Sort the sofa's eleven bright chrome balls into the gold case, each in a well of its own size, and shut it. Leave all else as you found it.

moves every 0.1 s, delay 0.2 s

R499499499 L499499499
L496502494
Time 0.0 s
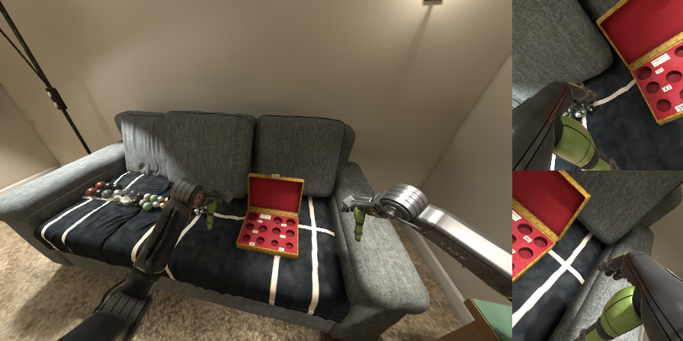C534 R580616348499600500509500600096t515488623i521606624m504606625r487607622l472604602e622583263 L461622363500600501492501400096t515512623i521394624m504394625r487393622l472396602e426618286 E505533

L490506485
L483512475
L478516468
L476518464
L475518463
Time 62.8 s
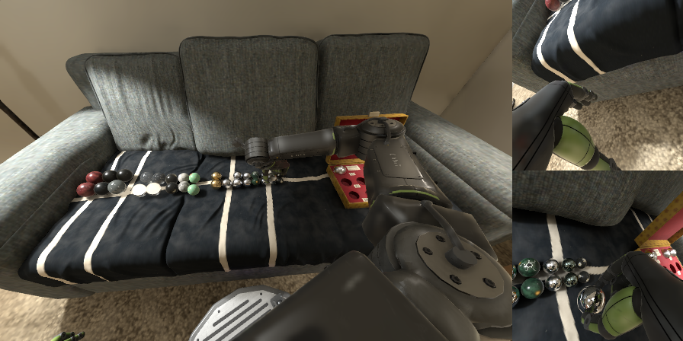C545 R521622365500600500567500574023t516520624i514572625m506545563r490543556l478542551e578560335 L393652241500600501550501413096t515512623i521394624m504394625r487393622l472396602e436607151 E470545

R552498505
R552497505499501500500
R551497505
R550497505
R551497505
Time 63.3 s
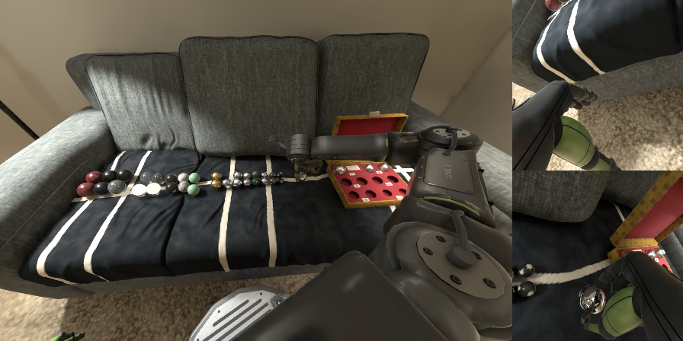C545 R550621367500600500568500573023t516520624i514572625m506545563r490543556l478542551e601557319 L393652241500600501550501413096t515512623i521394624m504394625r487393622l472396602e435607151 E470545

R553497505
R552497505
R551498505
R549502505
R545508505t500514497
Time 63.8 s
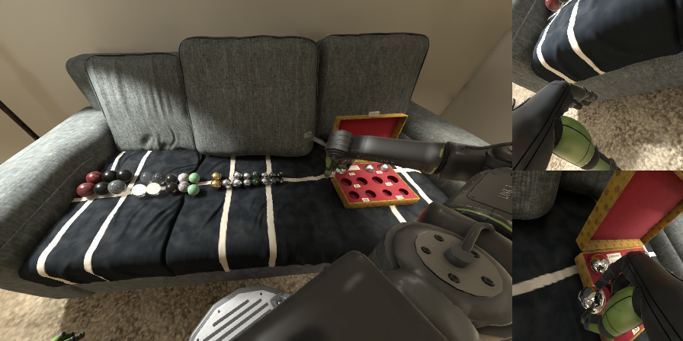C545 R579620369500600500568500574023t516520624i514572625m506545563r490543556l478542551e615554299 L393652242500600501550501413096t515512623i521394624m504394625r487393622l472396602e435607151 E470545

R535513504
R523513502
R512507501
hold
R499499500
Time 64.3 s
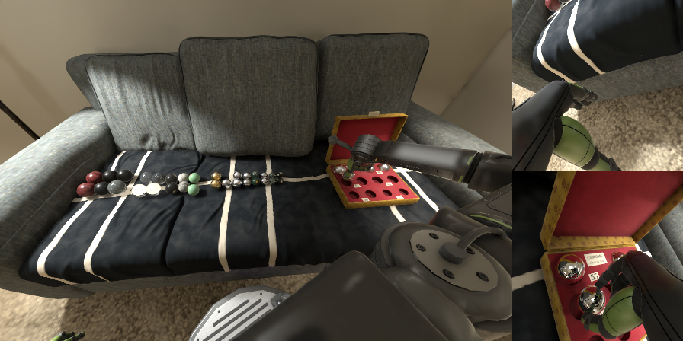C545 R596625371500600500568500574023t515520624i514572625m506545563r490543556l478542551e618552292 L393652242500600501550501413096t515512623i521394624m504394625r487393622l472396602e435607151 E470545

hold
hold
hold
R498498501
R497498501
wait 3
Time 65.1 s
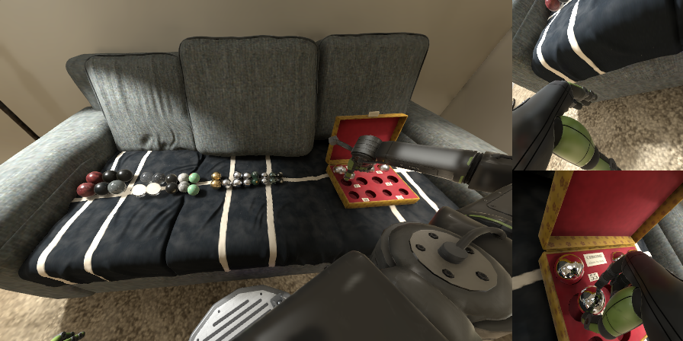C545 R595625371500600500568500573023t515520624i514572625m506545563r490543556l478542551e618552292 L393652242500600501550501413096t515512623i521394624m504394625r487393622l472396602e435607151 E470545

R500505498
R500510497
R499511498
R499510499
R499508499
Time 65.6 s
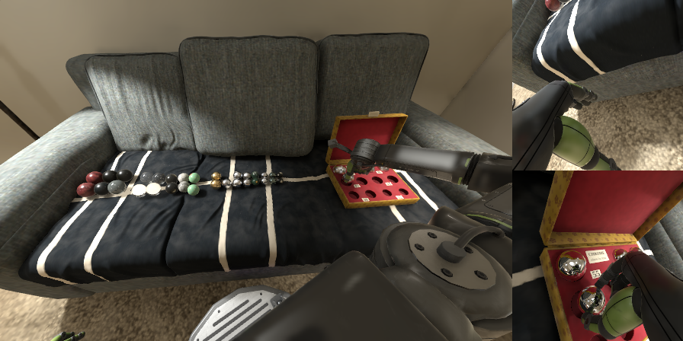C545 R595629370500600500568500574023t515520624i514572625m506545563r490543556l478542551e618552293 L393652242500600501550501413096t515512623i521394624m504394625r487393622l472396602e435607151 E470545

R499507500t500511498i502489498
Rt500504499i501496499
Rt500499500i500501500
Rt500497500i499503500
Rt500496500i499504500
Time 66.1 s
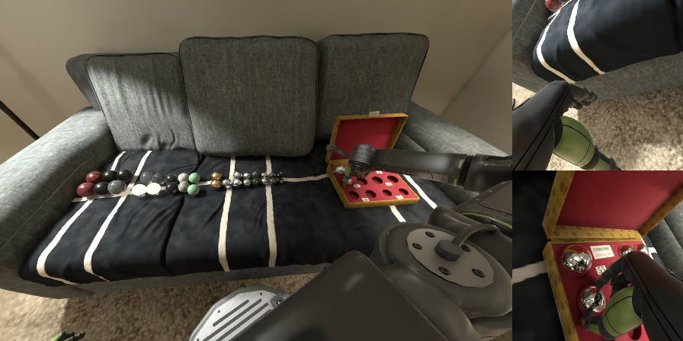C545 R595632370500600500568500573025t515519624i515573625m506545563r490543556l478542551e617552294 L393652242500600501550501413096t515512623i521394624m504394625r487393622l472396602e435607151 E470545

Rt500497500i500504500m500500501r500499501l500500501
Rm500499506r500498504l500498504
Rm500498507r500499503l500499503
Rm500499507r500499506l501498505
Rm500500506l500500503
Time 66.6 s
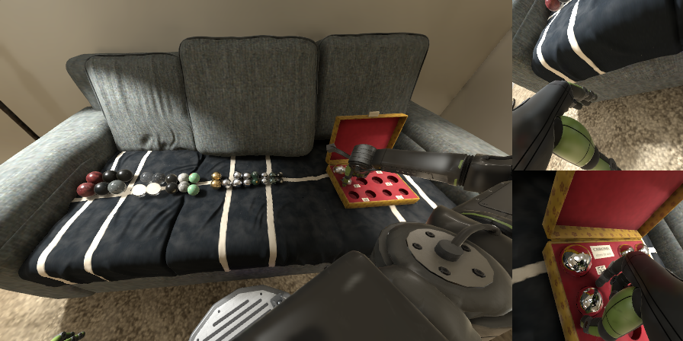C545 R595632370500600500568500573030t515516624i514578625m506543568r490541559l478540554e617552294 L393652242500600501550501413096t515512623i521394624m504394625r487393622l472396602e435607151 E470545

Rt500501500l500500503
Rr500500502l500500502
Rr500500502
R499497500m500500501r500500502
R498487500l501500501
R493476500r500499501e504502493
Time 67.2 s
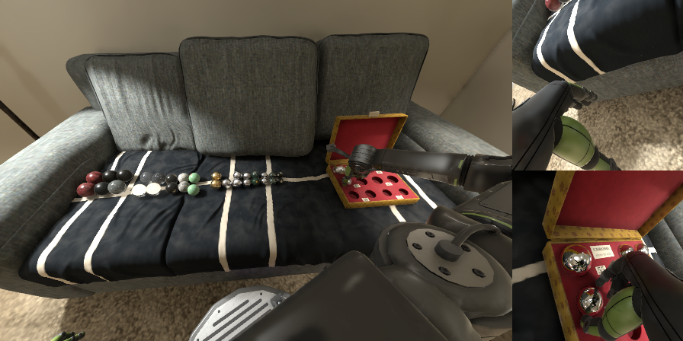C545 R595632370500600500568500573029t515516624i514578625m506543574r490541564l478540558e617552294 L393652242500600501550501413096t515512623i521394624m504394625r487393622l472396602e435607151 E470545

R479472501500499500500
R465476502t500498500i500502500l500499501
R454486502500498500500
R449496502500497500500t500498500
R449501502500497500500
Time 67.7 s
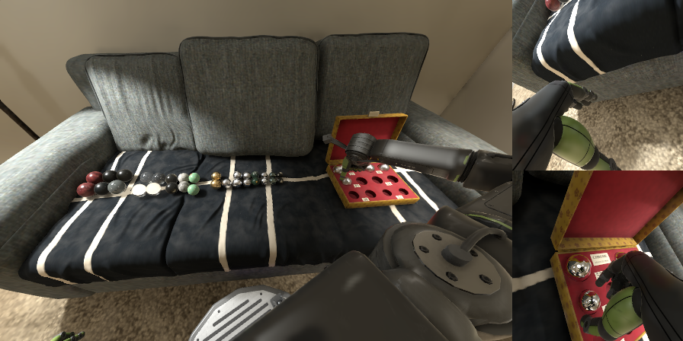C545 R584621371500600500567500574030t515516624i514579625m506543574r490540566l479539559e616554298 L393651242500600501550501413096t515512623i521394624m504394625r487393622l472396602e435607151 E470545

R448502502500497500500
R448502502500497500500
R448502502e471504536
R448503502500498500500
R448502503500497500500
